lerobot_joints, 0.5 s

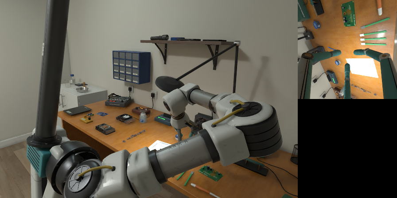R joints 137 44 -112 110 -95 63 107, 650 -86 956, 57 13 -81, -68 64 -37, 39, tips 0 -26 200, 23 13 200, -23 13 200. Torso joints 195. Base. Camera -89 -546 1415, 68 67 -29, 70 -71 2
{"j1.pos": 136.8, "j2.pos": 43.5, "j3.pos": -111.7, "j4.pos": 109.9, "j5.pos": -94.6, "j6.pos": 62.7, "j7.pos": 106.8, "grip.pos": 22, "thumb_x.pos": 0.0, "thumb_y.pos": -26.0, "thumb_z.pos": 199.6, "index_x.pos": 22.7, "index_y.pos": 13.0, "index_z.pos": 199.6, "middle_x.pos": -22.6, "middle_y.pos": 12.8, "middle_z.pos": 199.6, "t1.pos": 195.0, "forward.pos": 0.0, "left.pos": 0.0, "turn_left.pos": 0.0}

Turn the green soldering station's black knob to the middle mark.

{"j1.pos": 136.9, "j2.pos": 43.4, "j3.pos": -111.7, "j4.pos": 109.9, "j5.pos": -94.6, "j6.pos": 62.8, "j7.pos": 106.9, "grip.pos": 23, "thumb_x.pos": 0.0, "thumb_y.pos": -25.7, "thumb_z.pos": 199.6, "index_x.pos": 22.8, "index_y.pos": 12.9, "index_z.pos": 199.4, "middle_x.pos": -22.7, "middle_y.pos": 12.7, "middle_z.pos": 199.6, "t1.pos": 195.0, "forward.pos": 112.7, "left.pos": -104.3, "turn_left.pos": 1.1}
